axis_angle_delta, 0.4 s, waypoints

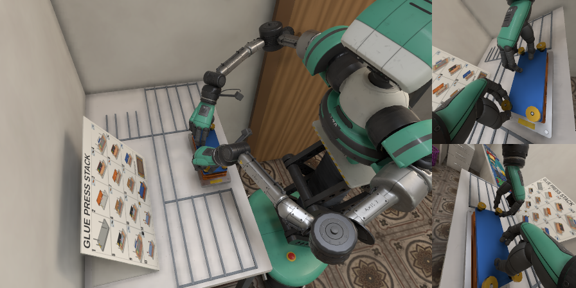R 464 -199 75, 6 9 -99, 56 82 11, 37, tips 15 21 124, 23 73 126, 6 73 125, -10 40 66, -22 39 60. L 486 -66 79, -1 0 -100, -67 74 0, 16, tips 14 -31 124, 24 -63 125, 6 -60 124, -10 -43 56, -22 -41 51. Base. Camera 654 490 948, -20 -59 -78, -97 25 6

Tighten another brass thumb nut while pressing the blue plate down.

right position: 0.0 0.1 -0.9; rotation: 0.98 -0.11 0.14 0.7; gripper: 3.5; thumb: 0.1 0.2 0.0; index: 0.0 0.0 0.0; middle: 0.0 0.0 0.0; ring: 0.0 0.0 0.0; little: 0.0 0.0 0.0
left position: 0.1 -0.3 0.1; rotation: -0.02 0.01 -1.00 5.7; gripper: 0.0; thumb: -0.2 -2.9 -1.2; index: -0.2 1.4 -0.5; middle: 0.0 0.9 -0.4; ring: 0.0 0.0 0.0; little: 0.0 0.0 0.0
base: 0.0 0.0 0.0
